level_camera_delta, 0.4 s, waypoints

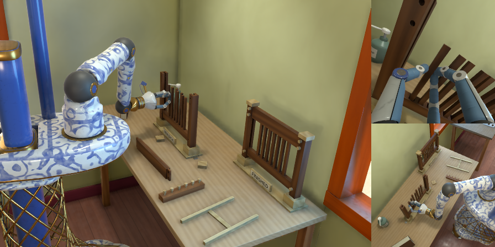R -57 739 1818, 83 0 55, 55 -5 -83, 9, tips 0 -19 147, 6 6 145, -7 7 145. Base. Camera 1635, 2 44 90, 100 -4 0

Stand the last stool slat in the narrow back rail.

R500500500500500500501t500499500i501500500m499500500 B500500500
